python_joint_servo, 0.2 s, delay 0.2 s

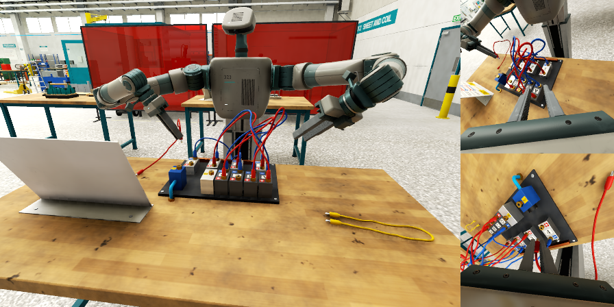R joints 62 64 -53 127 -70 81 102, 436 -218 1042, -12 54 -83, -70 -64 -32, 13. L joints 101 44 -105 73 -33 98 55, 585 244 1105, -50 -56 -66, -53 80 -28, 34. Torso joints 731. Base. Camera 1347 117 1327, -93 -12 -36, -13 99 0
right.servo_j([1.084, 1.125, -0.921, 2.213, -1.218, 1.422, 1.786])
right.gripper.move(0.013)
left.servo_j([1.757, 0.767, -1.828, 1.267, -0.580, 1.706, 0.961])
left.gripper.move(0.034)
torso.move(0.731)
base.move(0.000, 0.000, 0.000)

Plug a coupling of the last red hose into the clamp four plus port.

right.servo_j([1.048, 0.985, -1.057, 2.138, -1.295, 1.441, 2.148])
right.gripper.move(0.000)
left.servo_j([1.758, 0.769, -1.828, 1.271, -0.579, 1.704, 0.962])
